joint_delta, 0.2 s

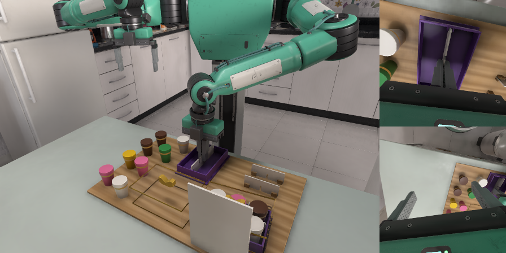R joints 89 65 -78 130 -84 98 -115, 435 -281 260, 1 0 -100, 0 100 0, 110. L joints 83 8 -103 78 85 -74 50, 601 -44 43, 0 0 -100, 36 93 0, 3. Torso joints 670. Base. Camera 1206 45 469, -86 -18 -47, -18 98 -4

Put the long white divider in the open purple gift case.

L500499500498501499499517 B500500500
